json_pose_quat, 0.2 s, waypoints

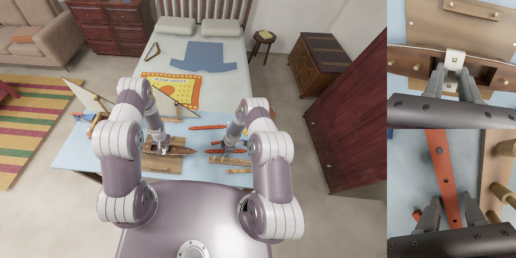R 440 -161 13, 0 0 -100, -99 -10 0, 42. L 394 213 88, 0 0 -100, 1 100 0, 29. Base. Head 5 57. Camera 13 6 914, 54 5 -84, 9 -100 0
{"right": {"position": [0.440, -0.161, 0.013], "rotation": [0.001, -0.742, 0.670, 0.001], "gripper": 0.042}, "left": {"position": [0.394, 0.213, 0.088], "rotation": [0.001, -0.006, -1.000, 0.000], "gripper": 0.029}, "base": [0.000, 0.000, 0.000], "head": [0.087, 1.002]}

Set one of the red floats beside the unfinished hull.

{"right": {"gripper": 0.003}, "left": {"gripper": 0.000}}
